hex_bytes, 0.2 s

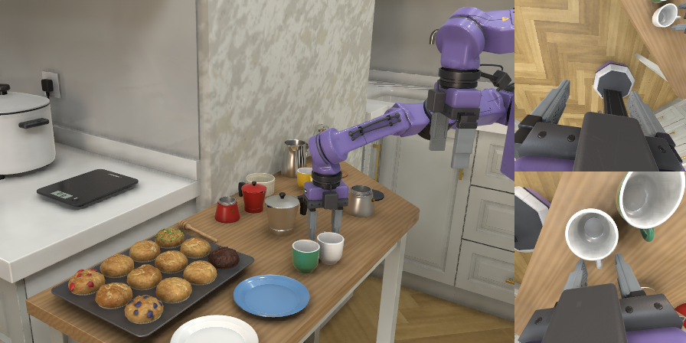R 166 568 1173, 1 100 0, -99 0 -17, 47. L 353 297 951, 0 100 0, -7 0 100, 94. Base. Camera 619, 0 34 94, 100 -1 0

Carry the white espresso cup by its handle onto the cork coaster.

7FE7FF81480080080080F800800800800800800000800800800
